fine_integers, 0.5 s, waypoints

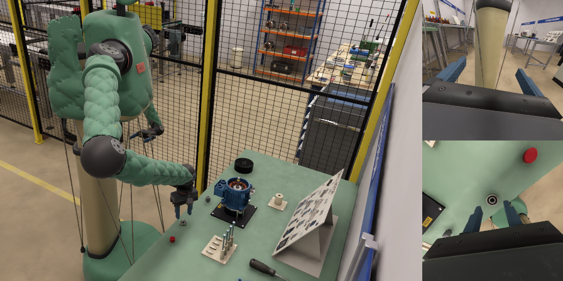R 437 -348 59, 0 0 -100, -76 -65 0, 47. L -27 353 -4, -38 -92 4, -92 37 -10, 110. Base. Camera 656 -1449 1036, -10 88 -47, 99 15 7
43712,-34764,5903,28498,-13172,31,4726,-2713,35312,-371,8336,-13961,10102,11000,0,0,0

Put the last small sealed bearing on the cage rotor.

43841,-34623,1799,28497,-13174,40,4726,-2702,35321,-372,8331,-13956,10106,11000,4,-1,-2
